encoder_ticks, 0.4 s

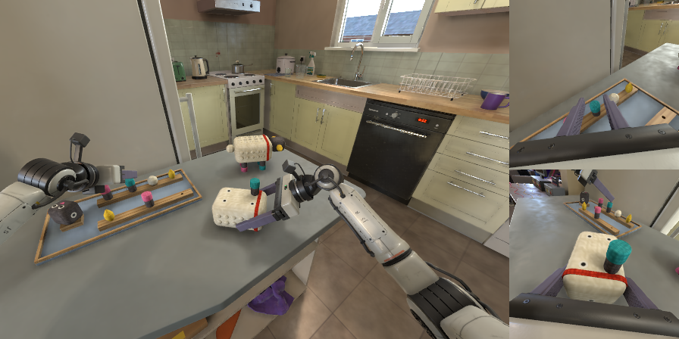R joints 39 24 -23 85 -104 74 -47, 585 -74 28, 28 77 -57, 94 -34 0, 102. L joints 57 38 -44 78 -143 53 25, 757 293 96, 84 -7 -54, -9 -100 0, 44. Torso joints 372. Base. Camera 158 -17 453, 83 -16 -54, -19 -98 0
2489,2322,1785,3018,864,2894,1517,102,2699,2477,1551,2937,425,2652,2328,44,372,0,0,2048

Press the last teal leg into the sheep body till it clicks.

2486,2321,1784,3014,863,2891,1512,93,2694,2464,1546,2908,419,2628,2321,44,372,0,0,2048
